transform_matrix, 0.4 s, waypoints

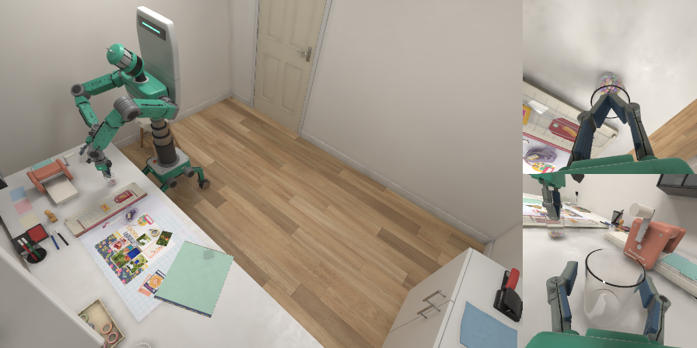R 535 13 808, 63 75 -18, 77 -64 0, 90. L 527 307 819, 0 0 -100, -64 -77 0, 0. Base. Camera 700 1708 2104, -52 -44 -73, -70 71 7
right matrix: 0.114 0.766 0.632 0.535 0.134 -0.642 0.755 0.013 0.984 -0.002 -0.176 0.808; gripper: 0.090
left matrix: 0.766 -0.643 0.000 0.527 -0.643 -0.766 -0.001 0.307 0.000 0.001 -1.000 0.819; gripper: 0.000
base: 0.000 0.000 0.000

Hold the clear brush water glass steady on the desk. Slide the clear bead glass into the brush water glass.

right matrix: 0.113 0.766 0.633 0.535 0.134 -0.643 0.754 0.012 0.985 -0.001 -0.175 0.808; gripper: 0.050
left matrix: 0.766 -0.643 0.002 0.527 -0.643 -0.766 0.000 0.307 0.001 -0.001 -1.000 0.819; gripper: 0.034
